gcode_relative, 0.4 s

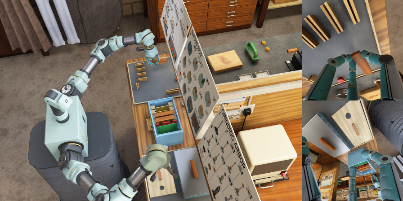R 484 -320 230, 13 34 -93, -50 84 23, 101, tips 0 -109 130, 29 16 146, -29 17 147. L 571 463 67, 14 1 -99, -4 100 0, 16, tips 0 32 147, 7 -4 147, -6 -4 147. Base. Camera 414 -936 1527, 5 60 -80, 98 -16 -7

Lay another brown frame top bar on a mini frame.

T1 G91 G1 X-0.1 Y-0.3 Z-0.1 A0.0 B0.0 C0.0 S101.7
T2 G91 G1 X-14.6 Y-85.0 Z36.0 A0.1 B1.7 C-0.5 S0.8
